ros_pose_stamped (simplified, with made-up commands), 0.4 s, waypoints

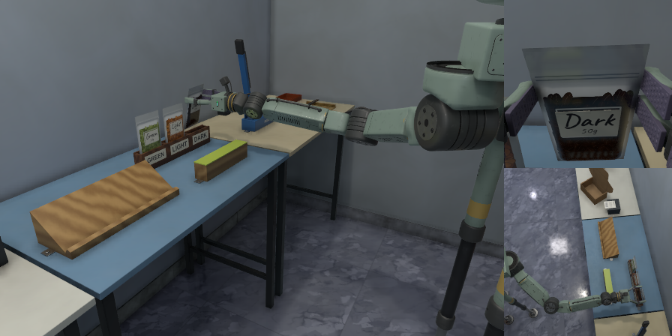R 987 -422 187, 98 -20 0, -20 -98 0, 87. Base. Camera 377 769 484, 29 -87 -40, -95 -32 0
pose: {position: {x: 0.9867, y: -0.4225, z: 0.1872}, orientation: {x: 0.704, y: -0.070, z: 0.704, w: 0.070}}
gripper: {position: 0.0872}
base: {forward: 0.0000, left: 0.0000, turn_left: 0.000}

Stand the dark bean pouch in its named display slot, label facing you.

pose: {position: {x: 0.9926, y: -0.4230, z: 0.1862}, orientation: {x: 0.704, y: -0.071, z: 0.703, w: 0.071}}
gripper: {position: 0.0860}
base: {forward: 0.0000, left: -0.0001, turn_left: 0.000}
